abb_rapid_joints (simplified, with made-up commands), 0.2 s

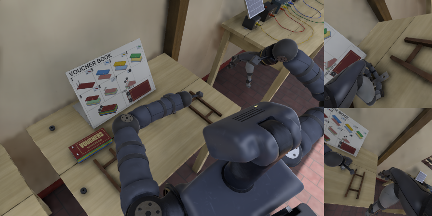R joints 108 85 -68 126 -89 94 -139, 400 -350 312, 0 0 -100, 100 0 0, 96, tips 15 -12 123, 21 106 124, 4 106 125, -13 107 122, -28 104 102. L joints 80 -9 -100 69 46 -72 86, 563 -163 -2, 0 0 -100, -100 6 0, 6, tips 18 -31 107, 18 -61 108, 6 -43 69, -10 -40 61, -21 -39 55. Torso joints 619. Base. Camera -34 313 928, 52 -37 -77, -47 -88 10
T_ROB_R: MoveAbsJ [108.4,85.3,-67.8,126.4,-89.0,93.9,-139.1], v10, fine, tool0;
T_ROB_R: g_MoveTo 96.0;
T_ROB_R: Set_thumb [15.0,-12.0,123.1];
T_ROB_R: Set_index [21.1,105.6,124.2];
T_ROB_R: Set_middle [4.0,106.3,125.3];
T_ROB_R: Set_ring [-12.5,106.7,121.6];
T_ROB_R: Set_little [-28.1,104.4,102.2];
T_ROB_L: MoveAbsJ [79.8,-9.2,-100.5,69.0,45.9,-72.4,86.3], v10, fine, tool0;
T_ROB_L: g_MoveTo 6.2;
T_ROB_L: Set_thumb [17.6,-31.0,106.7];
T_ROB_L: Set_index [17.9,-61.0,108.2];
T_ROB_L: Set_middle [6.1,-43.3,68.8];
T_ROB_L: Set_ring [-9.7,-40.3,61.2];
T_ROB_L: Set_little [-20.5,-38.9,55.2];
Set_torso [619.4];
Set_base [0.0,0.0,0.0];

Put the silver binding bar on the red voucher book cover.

T_ROB_R: MoveAbsJ [108.3,85.5,-67.8,126.7,-89.1,93.7,-139.1], v10, fine, tool0;
T_ROB_L: MoveAbsJ [78.9,-8.6,-97.1,69.9,44.2,-74.8,84.5], v80, fine, tool0;
T_ROB_L: g_MoveTo 0.0;
T_ROB_L: Set_thumb [17.5,-34.7,104.3];
T_ROB_L: Set_index [18.9,-54.1,105.1];
T_ROB_L: Set_middle [6.1,-43.3,65.8];
T_ROB_L: Set_ring [-9.7,-40.4,58.2];
T_ROB_L: Set_little [-20.5,-38.9,53.2];
Set_torso [621.0];
Set_base [0.1,0.0,0.0];
